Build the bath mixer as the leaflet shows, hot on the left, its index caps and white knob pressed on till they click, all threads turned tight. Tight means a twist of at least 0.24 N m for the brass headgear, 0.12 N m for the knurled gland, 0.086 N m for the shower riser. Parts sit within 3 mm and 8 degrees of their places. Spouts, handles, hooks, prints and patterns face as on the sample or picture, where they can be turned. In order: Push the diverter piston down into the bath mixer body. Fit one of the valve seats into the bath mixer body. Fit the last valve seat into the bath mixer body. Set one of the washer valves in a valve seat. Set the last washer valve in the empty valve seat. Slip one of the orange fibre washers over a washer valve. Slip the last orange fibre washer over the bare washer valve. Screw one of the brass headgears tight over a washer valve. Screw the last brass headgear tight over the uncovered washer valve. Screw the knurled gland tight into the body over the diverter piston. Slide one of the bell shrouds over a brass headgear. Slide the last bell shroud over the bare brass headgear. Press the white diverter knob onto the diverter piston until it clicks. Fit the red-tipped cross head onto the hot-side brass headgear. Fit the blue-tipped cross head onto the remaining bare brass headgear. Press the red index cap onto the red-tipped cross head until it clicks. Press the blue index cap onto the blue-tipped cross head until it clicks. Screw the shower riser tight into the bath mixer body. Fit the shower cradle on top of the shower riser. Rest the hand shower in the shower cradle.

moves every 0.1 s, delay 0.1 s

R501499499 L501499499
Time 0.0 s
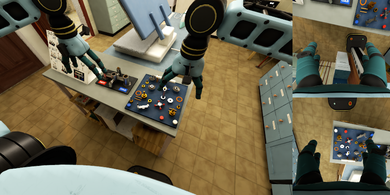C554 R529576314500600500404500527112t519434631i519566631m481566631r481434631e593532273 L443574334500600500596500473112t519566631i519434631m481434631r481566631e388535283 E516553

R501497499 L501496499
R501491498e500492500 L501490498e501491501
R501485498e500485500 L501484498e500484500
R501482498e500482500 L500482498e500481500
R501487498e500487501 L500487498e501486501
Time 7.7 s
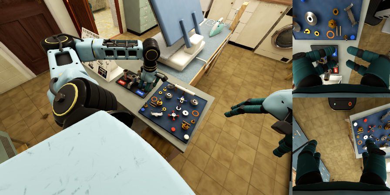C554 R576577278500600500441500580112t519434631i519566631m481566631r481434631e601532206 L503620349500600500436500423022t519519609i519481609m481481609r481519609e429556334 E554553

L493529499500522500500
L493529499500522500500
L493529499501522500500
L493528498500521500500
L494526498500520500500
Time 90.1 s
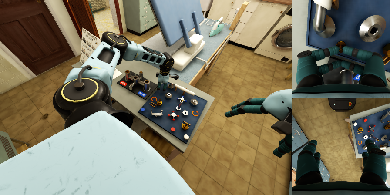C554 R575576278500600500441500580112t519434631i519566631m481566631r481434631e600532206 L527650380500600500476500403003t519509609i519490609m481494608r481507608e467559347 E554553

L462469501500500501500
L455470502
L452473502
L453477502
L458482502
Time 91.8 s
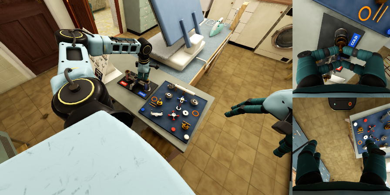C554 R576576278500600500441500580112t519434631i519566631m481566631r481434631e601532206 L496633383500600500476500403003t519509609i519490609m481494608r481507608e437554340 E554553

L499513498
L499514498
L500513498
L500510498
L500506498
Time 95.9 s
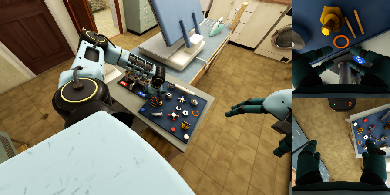C554 R575576278500600500441500580112t519434631i519566631m481566631r481434631e601532206 L511652364493598519407500464034t519525610i519475610m481475610r481526610e451558345 E554553

L500515499
L500513499
L500508499
hold
hold
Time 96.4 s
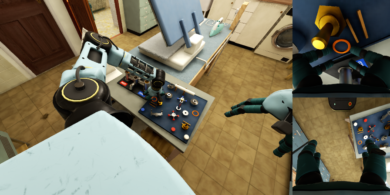C554 R575576278500600500441500580112t519434631i519566631m481566631r481434631e601532206 L511657364492598519407500464034t519525610i519475610m481475610r481526610e453559345 E554553

hold
Lt500496499i500504499m500505499r500495499
Lr500491499
Lt500496499i500504499
Lt500495500i500505500m500505500
Lt500495500i500505500m500505500
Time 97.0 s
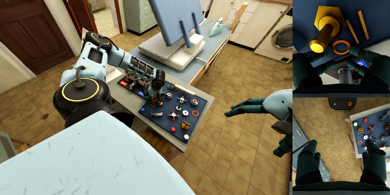C554 R575576278500600500441500580112t519434631i519566631m481566631r481434631e601532206 L512657364493598519407500464027t519521609i519478609m481479609r481518609e453559345 E554553

Lt500499500i500501500m500501500
Lt500498498i500504497m500502498r500497498
Lt500496496i500507495m500504497r500494496
Lt500495496i500509495m500505496r500493496
Lr500495497
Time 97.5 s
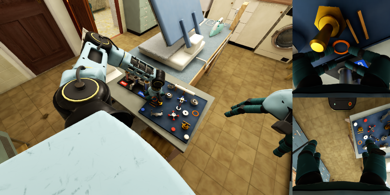C554 R575576278500600500441500580112t519434631i519566631m481566631r481434631e601532206 L512657364493598519407500464027t519521609i519478609m481484607r481514607e453559345 E554553

Lt500494497m500503499
hold
Lr500499500
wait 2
L499493499
L499486499
L498476501
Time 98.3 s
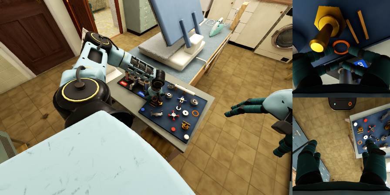C554 R575576278500600500441500580112t519434631i519566631m481566631r481434631e601532206 L511656364493598519407500464027t519521609i519478609m481488605r481509605e452559345 E554553

L495468503
L489461509
L482457516
L474457525
L467459532
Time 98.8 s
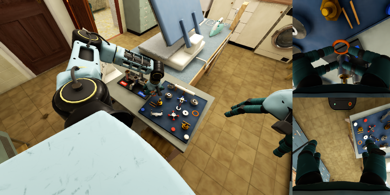C554 R575576278500600500441500580112t519434631i519566631m481566631r481434631e601532206 L507642368493598519407500464027t519521609i519478609m481488605r481509605e442555342 E554553

L461465538
L457470542
L455477543
L454482544
L453487545
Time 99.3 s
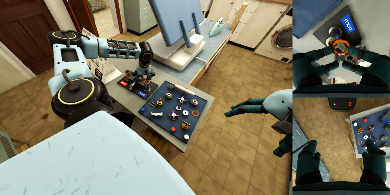C554 R576576278500600500441500580112t519434631i519566631m481566631r481434631e601532206 L491629385493598519407500464027t519521609i519478609m481488605r481509605e431554336 E554553

L453491546
L454496545
L456501542
L462506537
L469510530
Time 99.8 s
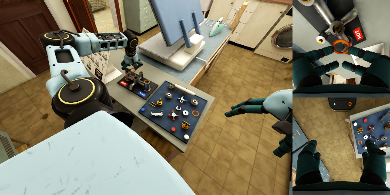C554 R576576278500600500441500580112t519434631i519566631m481566631r481434631e601532206 L472627404493598518407500464027t519521609i519478609m481488605r481509605e430553335 E554553

L478512520
L487512512502500501500
L493509505
hold
hold
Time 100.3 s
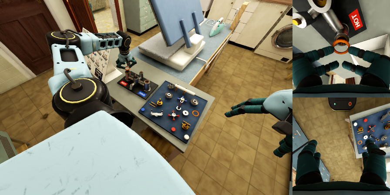C554 R576576278500600500441500580112t519434631i519566631m481566631r481434631e601532206 L464632411492598519407500464027t519521609i519478609m481488605r481509605e433554337 E554553

hold
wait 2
Lt500495498i500510494
hold
hold
L499504498
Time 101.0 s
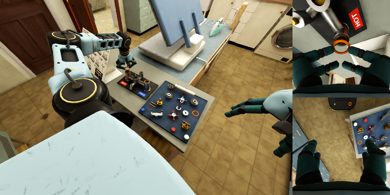C554 R576576278500600500441500580112t519434631i519566631m481566631r481434631e601532206 L464632411492598520407500464027t519521609i519479609m481488605r481509605e433554337 E554553

L499510498500500499500
L499514498
L499514499
L499511499500500499500
L500508498
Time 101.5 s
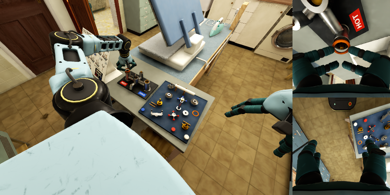C554 R576576278500600500441500580112t519434631i519566631m481566631r481434631e601532206 L464637411493598519407500464027t519521609i519479609m481488605r481509605e434554337 E554553

L500504498
hold
L500500499500500500500
hold
hold
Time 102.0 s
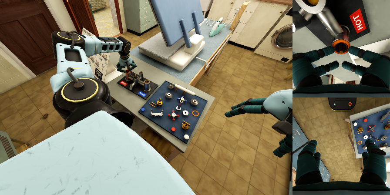C554 R576576278500600500441500580112t519434631i519566631m481566631r481434631e601532206 L464639411494598519407501464027t519521609i519479609m481488605r481509605e434555338 E554553

hold
Lt500497499i500505498
Lt500500501i500501500
Lt500502500i500498500m500498500r500502500
Lt500504500i500496500m500495500r500505500
Lt500506502i500494502m500490502r500513503
Lm500490503r500513504
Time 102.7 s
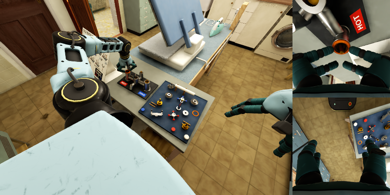C554 R576576278500600500441500580112t519434631i519566631m481566631r481434631e601532206 L464639411494598519407501464033t519525610i519476609m481484606r481514605e435555338 E554553

Lt500501501i500498501m500492504r500511504
Lt500499499m500495503
Lt500499499m500497502r500504502
Lm500498501
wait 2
L502491497500501500500
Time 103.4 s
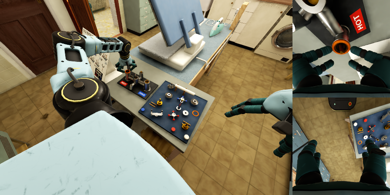C554 R576576278500600500441500580112t519434631i519566631m481566631r481434631e601532206 L464639411494598519407501464036t519526610i519474610m481475610r481525610e435555338 E554553

L506484494500504500500
L516480489499510500500
L526480482499516500500
L538481476498523500500
L547482470498529499500
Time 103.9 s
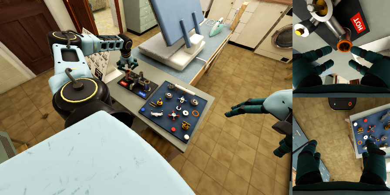C554 R576576278500600500441500580112t519434631i519566631m481566631r481434631e601532206 L470633407496598519403501476036t519526610i519474610m481475610r481525610e432554336 E554553

L553484466497532500500
L556486464497534500500
L557489463497535500500
L558491462497536500500
L557493461497535501500
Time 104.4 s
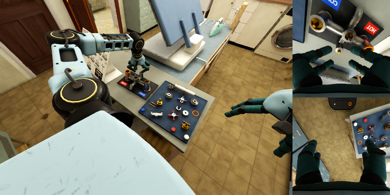C554 R576576278500600500441500580112t519434631i519566631m481566631r481434631e601532206 L493627394504599516403500523036t519526610i519474610m481475610r481525610e434553338 E554553

L557494460497535501500
L557495459497535501500
L557496459497536501500e532500515
L557497458497536502500e537500514
L556498459498536502500e540500513
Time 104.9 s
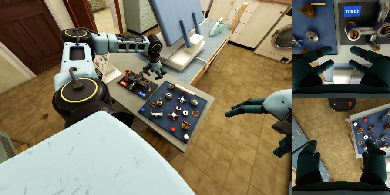C554 R576576278500600500441500580112t519434631i519566631m481566631r481434631e601532206 L517625377508599508427500569036t519526610i519474610m481475610r481525610e446554343 E554553

L555500458499535502500e544500512
L555501457499535502500
L554502457499535502500
L554504457499535502500
L553506457499535502500
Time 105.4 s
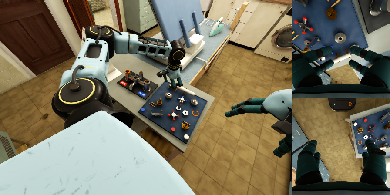C554 R575576278500600500441500580112t519434631i519566631m481566631r481434631e601531206 L541626360506600502471500596036t519526610i519474610m481475610r481525610e465554347 E554553

L552508457499535502500e556503497
L551511457500535502500
L550513458501535502500
L549518459501534502500
L547522460501533502500
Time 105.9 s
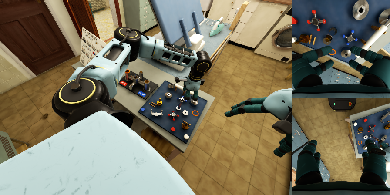C554 R575576278500600500441500580112t519434631i519566631m481566631r481434631e600531206 L563630343502600499522500597036t519526610i519474610m481475610r481525610e489557344 E554553

L542530464501529501500
L535536469501525500500
L524540478501517500500
L514539487501511500500e524519480
L505534494
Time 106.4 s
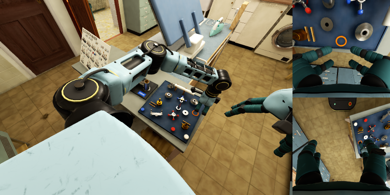C554 R575576278500600500441500580112t519434631i519566631m481566631r481434631e600531206 L578644330499600499556501583036t519526610i519474610m481475610r481525610e506565335 E554553

L501526498
L499516499
hold
hold
hold
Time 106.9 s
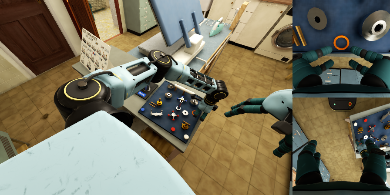C554 R575576278500600500441500580112t519434631i519566631m481566631r481434631e600531206 L579653329499600500559501581036t519526610i519474610m481475610r481525610e508569332 E554553

L499499500
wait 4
L498499500
hold
hold
hold
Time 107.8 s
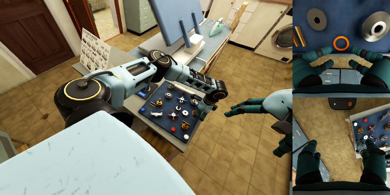C554 R575576278500600500441500580112t519434631i519566631m481566631r481434631e600531206 L579653330500600500559500581036t519526610i519474610m481475610r481525610e508569333 E554553

hold
L499506499
L499513499
L499515499
L499513499
L499508499
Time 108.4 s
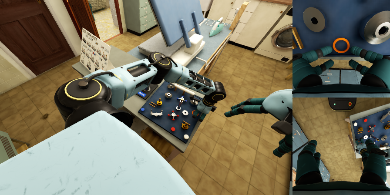C554 R575576278500600500441500580112t519434631i519566631m481566631r481434631e600531206 L579657330499600500559501581036t519526610i519474610m481475610r481525610e509571331 E554553

hold
hold
hold
Lt500495499i500505499m500505499r500496499
Lt500499500i500501500m500501500r500499500
Lt500498499i500504498m500503498r500496498
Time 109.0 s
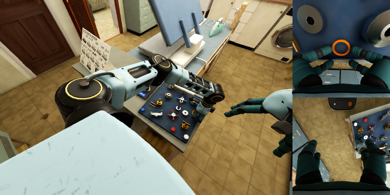C554 R575576278500600500441500580112t519434631i519566631m481566631r481434631e600532206 L579659330500600500559500581032t519524610i519475610m481476610r481524610e509572331 E554553

Lt500497498i500505497m500505497r500495497
Lm500505498
hold
Lt500498499i500503499r500498499
Lm500502500r500498500
Lt500497499
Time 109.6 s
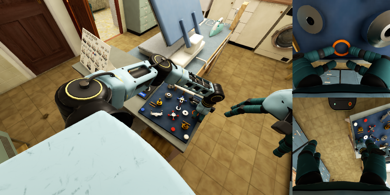C554 R575576278500600500441500580112t519434631i519566631m481566631r481434631e600531206 L579659330500600500559500581026t519521608i519479608m481483607r481518607e509572331 E554553

Li500504499
Lr500499500
L499496499t500497499i500505498m500501499
L499490499r500498500
L498481500t500496499m500502500
L497471501m500502500
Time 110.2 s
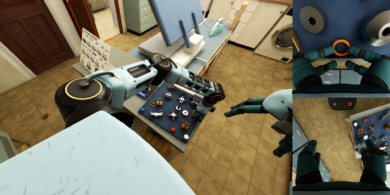C554 R575576278500600500441500580112t519434631i519566631m481566631r481434631e600531206 L579656330500600500559500581026t519521609i519479609m481484607r481516607e508570332 E554553

L493462503i500506497
L487455507500499500500t500496498i500507497m500501499r500499499e484475517
L478452513t500495498i500508496m500502499r500498499
L469452520500499500500t500495497
L460457526500499500500t500494497i500509495m500502499r500497499
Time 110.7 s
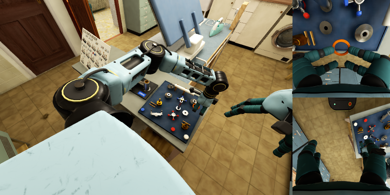C554 R575577278500600500441500580112t519434631i519566631m481566631r481434631e600532206 L574640333500600500558500581026t519521609i519479609m481486606r481515606e502563338 E554553

L453464531500498500500r500498499
L448472534499498501500
L445480535499498501500
L444486536500498501500e448489509
L443491537500498501500
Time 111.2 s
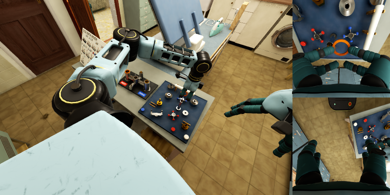C554 R575576278500600500441500580112t519434631i519566631m481566631r481434631e600532206 L554627346501600500556499583026t519521609i519479609m481487606r481513606e481556346 E554553

L442496537500498501500
L442499537500498501500
L443502537500498501500
L443505537500497501500
L444507536
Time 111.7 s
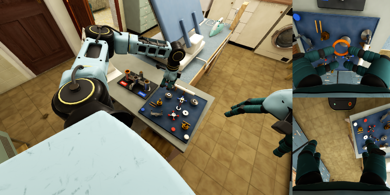C554 R575576278500600500441500580112t519434631i519566631m481566631r481434631e601532206 L528627364501600500553500585026t519521609i519479609m481487606r481513605e455554346 E554553

L446509534500498501500
L452510531501498501500
L459511527
L467511520
L476509515500499500500
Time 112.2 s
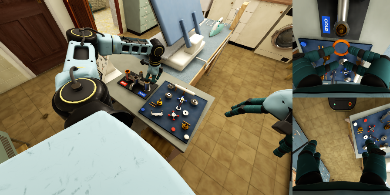C554 R575576278500600500441500580112t519434631i519566631m481566631r481434631e601532206 L510631376500600500551500586026t519521609i519479609m481487606r481513605e445554343 E554553

L485507508500499500500
L492504504
hold
L499499499
hold
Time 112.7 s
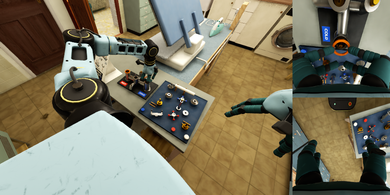C554 R576576278500600500441500580112t519434631i519566631m481566631r481434631e601532206 L505633379500600500550500586026t519521609i519479609m481487606r481513605e442555342 E554553

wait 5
L501499498
hold
hold
hold
L500505498
L500510498
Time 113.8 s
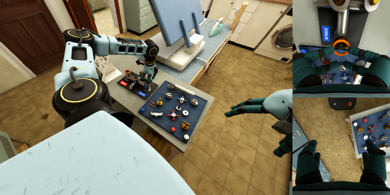C554 R575576278500600500441500580112t519434631i519566631m481566631r481434631e601532206 L505633379500600500550500586026t519521609i519479609m481487606r481513605e442555342 E554553

L500513498
L500513498
L500511498
L500508498
L499505498
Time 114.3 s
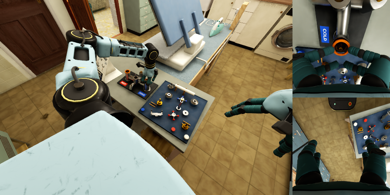C554 R575576278500600500441500580112t519434631i519566631m481566631r481434631e601532206 L505639379500600500550500586026t519521609i519479609m481487606r481513605e444556342 E554553

hold
Li500511495m500502500r500499500
hold
L500500499
hold
L500499499
hold
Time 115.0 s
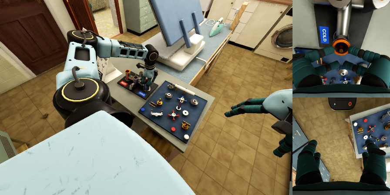C554 R576576278500600500441500580112t519434631i519566631m481566631r481434631e601532206 L505639379500600500550500586026t519521609i519479609m481489605r481512605e444556343 E554553

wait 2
Lt500496499i500506497
Lt500499500i500501500
Lt500502500i500498500m500498500r500502500
Lt500504500i500496500m500496500r500504500
Lt500506502i500494502m500489502r500510502
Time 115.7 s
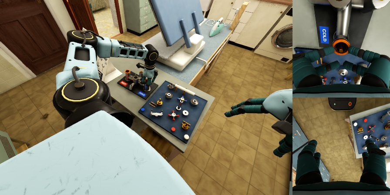C554 R576576278500600500441500580112t519434631i519566631m481566631r481434631e601532206 L505639379500600500550500586027t519521609i519478610m481488606r481513605e444556342 E554553

Lt500504501i500496501m500488503r500511503
Li500498500m500490503r500509503
Lm500494503r500506503
Lm500496502
hold
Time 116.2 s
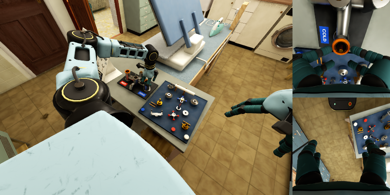C554 R575576278500600500441500580112t519434631i519566631m481566631r481434631e601532206 L505639379500600500550500586036t519526610i519474610m481476609r481524609e444556342 E554553

Lr500501501
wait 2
L500495498
L500489498
L499482499
L499478499
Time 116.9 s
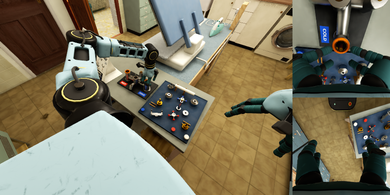C554 R575576278500600500441500580112t519434631i519566631m481566631r481434631e601532206 L505637379500600500550500586036t519526610i519474610m481474610r481525610e443555342 E554553

L499477499
L500479499
L500486498
hold
hold
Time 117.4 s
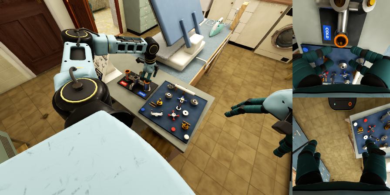C554 R576576278500600500441500580112t519434631i519566631m481566631r481434631e601532206 L505630379500600500550500586036t519526610i519474610m481474610r481525610e441554341 E554553

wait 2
Lt500501502i500498502m500498502r500502502
Lt500510512i500490512m500489512r500511512
Lt500523519i500475520m500475520r500525520
Lt500532518i500466519m500466519r500534519
Lt500530509i500470511m500470511r500530511
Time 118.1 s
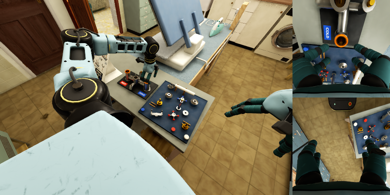C554 R575576278500600500441500580112t519434631i519566631m481566631r481434631e601532206 L505630379500600500550500586077t519547629i519454628m481454628r481546628e441554341 E554553

Lt500518503m500482504
Lt500508500i500490500m500490500r500510500
Li500496500m500496500
Lt500501500
L500496498500499500500t500488500i500512500m500512500r500488500
L500492498500497500500i500512500m500512500r500488500
